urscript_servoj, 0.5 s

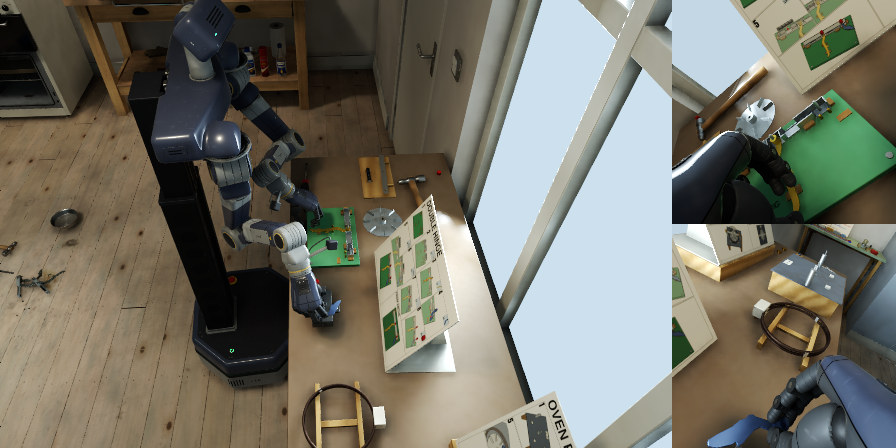R joints 78 -3 -27 124 -15 -84 44, 281 -492 952, 28 -2 -96, -6 -100 0, 3, tips 15 36 124, 24 51 124, 5 57 126, -10 43 56, -22 42 51. L joints -23 36 -72 100 -3 -111 86, 277 -133 933, 0 0 -100, -100 9 0, 22, tips 15 -28 124, 23 -66 125, 7 -65 125, -10 -40 66, -21 -39 59. Torso joints 652. Base. Camera 218 -1193 2077, 10 67 -74, 99 -14 0
servoj([1.3627, -0.0487, -0.4680, 2.1664, -0.2602, -1.4629, 0.7621]) # right
rq_move(246) # right
set_thumb([0.015, 0.036, 0.124]) # right
set_index([0.024, 0.051, 0.124]) # right
set_middle([0.005, 0.057, 0.126]) # right
set_ring([-0.010, 0.043, 0.056]) # right
set_little([-0.022, 0.042, 0.051]) # right
servoj([-0.4058, 0.6347, -1.2561, 1.7530, -0.0534, -1.9367, 1.4943]) # left
rq_move(196) # left
set_thumb([0.015, -0.028, 0.124]) # left
set_index([0.023, -0.066, 0.125]) # left
set_middle([0.007, -0.065, 0.125]) # left
set_ring([-0.010, -0.040, 0.066]) # left
set_little([-0.021, -0.039, 0.059]) # left
set_torso([0.652])
set_base([0.000, 0.000, 0.0000])

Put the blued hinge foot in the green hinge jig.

servoj([1.3793, -0.1018, -0.3927, 2.2097, 0.0194, -1.4216, 0.3602]) # right
rq_move(255) # right
set_thumb([0.015, 0.050, 0.119]) # right
set_index([0.023, 0.048, 0.123]) # right
set_middle([0.005, 0.046, 0.120]) # right
set_little([-0.021, 0.042, 0.051]) # right
set_thumb([0.015, -0.027, 0.124]) # left
set_index([0.023, -0.065, 0.125]) # left
set_middle([0.006, -0.065, 0.125]) # left
set_ring([-0.010, -0.041, 0.065]) # left
set_base([0.000, 0.000, 0.0004])
